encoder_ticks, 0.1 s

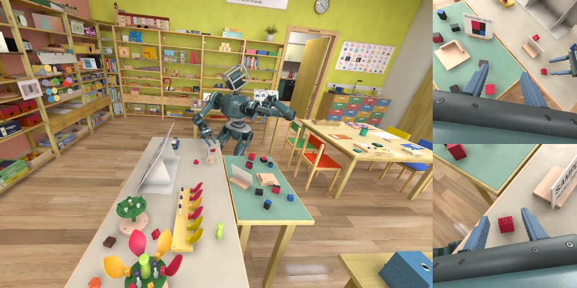R joints 59 2 -49 67 -105 70 -41, 543 129 68, 4 74 -67, 100 -6 0, 56. L joints 76 99 -43 121 -85 70 17, 416 409 303, 74 -11 -67, -16 -99 -1, 56. Torso joints 244. Base. Camera 1610 866 695, -75 -49 -44, -58 81 9
2718,2070,1488,2813,852,2850,1577,56,2910,3179,1556,3424,1087,2848,2243,56,244,0,0,2048

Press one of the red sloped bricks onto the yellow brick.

2715,2066,1485,2812,853,2849,1573,56,2910,3180,1555,3424,1087,2847,2242,56,244,0,0,2048
